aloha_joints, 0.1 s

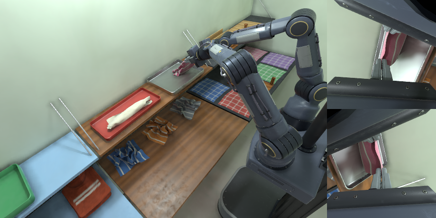R joints -47 39 -41 85 0 13 -72, 676 -75 462, 82 11 -56, 58 -14 81, 2. L joints -17 39 17 80 -80 38 -11, 675 10 463, 82 -9 -57, -57 -15 -81, 2. Torso joints 590. Base. Camera 45 778 1013, 56 -47 -69, -71 -70 -10
[-0.301, 0.685, 0.291, 1.391, -1.402, 0.655, -0.186, 0.02, -0.814, 0.673, -0.719, 1.477, -0.005, 0.226, -1.251, 0.02, 0.590, 0.000, 0.000, 0.000]

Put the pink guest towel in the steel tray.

[-0.310, 0.672, 0.272, 1.452, -1.440, 0.639, -0.116, 0.00, -0.834, 0.670, -0.732, 1.534, -0.009, 0.189, -1.241, 0.00, 0.590, 0.000, 0.000, 0.000]
